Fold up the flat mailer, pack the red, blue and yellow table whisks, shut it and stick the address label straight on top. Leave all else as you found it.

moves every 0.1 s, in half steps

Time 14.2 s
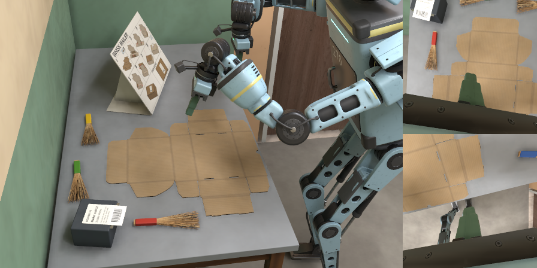C537 R537706634500600500487500599000e565661705 L493698544463592489501512599000e568690518

L494426515495516525500e486440429
L507440517496516519500e491438428
L520456514497516515500e499436428
L529472508497514508500e504434427
L539490500499512502500e511432428
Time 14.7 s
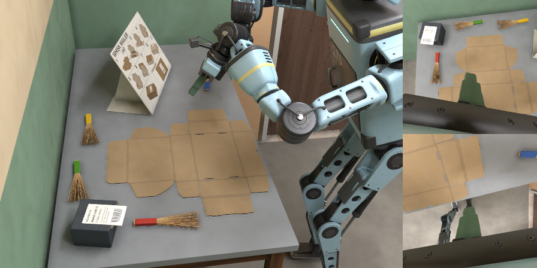C537 R537706634500600500487500599000e565661705 L496683547447584491512518598000e566673499

L548510490499508494500e517434429
L558522479501504488500e523434431
L565534470501500484500e530438433
L571538461502496480500e533442438
L577542456504492476500e538448441
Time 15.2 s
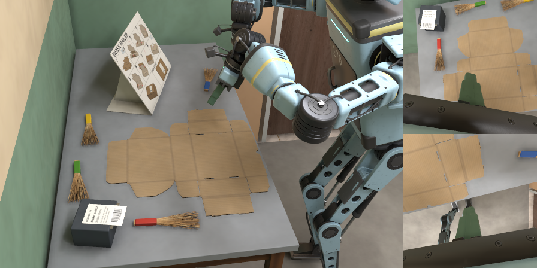C537 R537706634500600500487500599000e565661705 L511689541455589493516516597000e573656480

L581544454507486473500e542454446
L584542453507484473500e543458452
L584538456507482473500e544462455
L582538459508480471500e542470461
L577530466508480474500e541474465
